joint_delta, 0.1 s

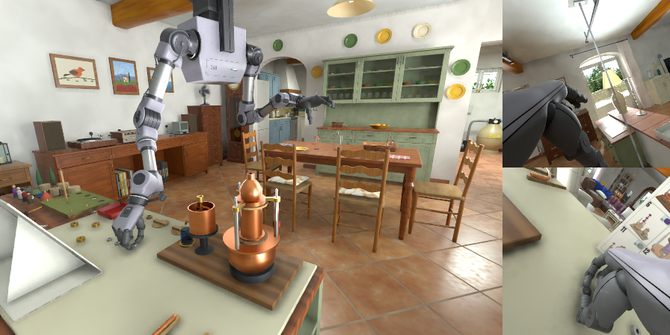R joints -16 22 55 -30 -27 96, 252 -556 12, 1 0 -100, 48 -88 0, 5, tips 16 31 108, 22 59 109, 5 44 68, -11 40 60, -27 38 54. L joints -20 6 135 11 -35 12, 457 249 426, 66 -26 -71, -75 -13 -65, 96, tips 15 12 123, 26 -105 124, 5 -106 125, -16 -106 122, -40 -102 103. Torso joints 706. Base. Camera 1056 -781 467, -69 68 -25, 70 71 -1

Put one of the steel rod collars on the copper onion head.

R456520611570435442495t501503499i500496499m500500498r500500499l500501499 B500500500
